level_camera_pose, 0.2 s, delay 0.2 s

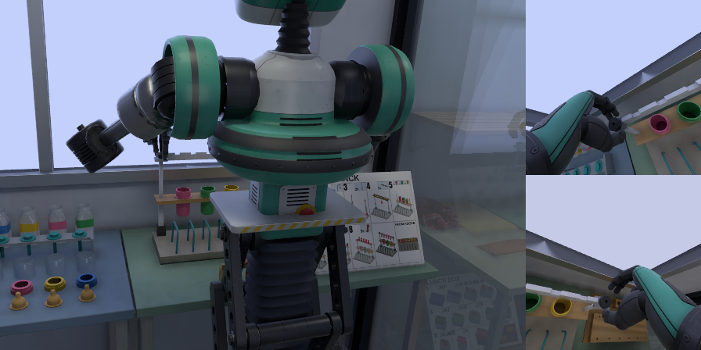R -3 409 1600, 1 100 0, -1 0 100, 38, tips 14 20 124, 24 73 126, 7 73 125, -9 40 66, -21 39 60. L -284 435 1502, 2 100 0, 42 -1 -91, 29, tips 20 -25 124, 23 -69 126, 6 -68 125, -10 -42 57, -22 -41 52. Base. Camera 724, 2 31 95, 100 -6 0
R499602650501600500499500600038t500500500i500500500m500500500r500500500l500500500 L429609625502600500542499409029t500500500i500500500m500500500r500500500l500500500 B500500500

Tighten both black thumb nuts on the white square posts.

R499602650500600500499500600038m500501500 L429609625501600500564499423021t496497500i500507500m500506500r500502509l501502508
